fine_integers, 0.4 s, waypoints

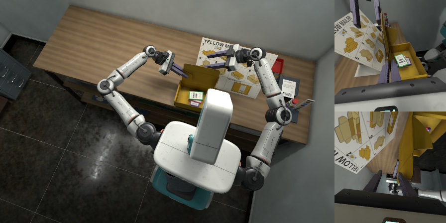R 552 121 1065, -10 81 -57, -99 -12 1, 59. L 488 218 957, 10 -81 -58, -99 -12 0, 7. Base. Camera -98 35 2035, 29 17 -94, 40 -91 -4
55174,12131,106525,-17581,15603,9188,5933,48827,21808,95699,17545,-15641,9125,692,0,0,0

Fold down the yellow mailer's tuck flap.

50900,12024,106073,-17504,15600,9146,5949,48857,21777,95667,17565,-15605,9108,0,14,-6,-2
